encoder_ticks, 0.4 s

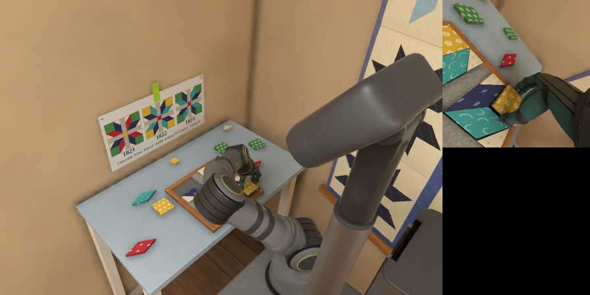R joints -56 50 -85 126 36 38 42, 382 -174 858, -1 10 -99, 4 -99 -10, 51, tips 13 7 105, 18 71 105, 3 71 106. Torso joints 489. Base. Camera -133 481 1691, 55 -55 -63, -70 -71 1
1411,2621,1085,3485,2455,2480,2521,51,13,7,105,18,71,105,3,71,106,489,0,0,2048

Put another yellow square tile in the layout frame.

1416,2625,1098,3483,2461,2475,2525,37,13,15,104,18,67,106,3,67,105,489,0,0,2048
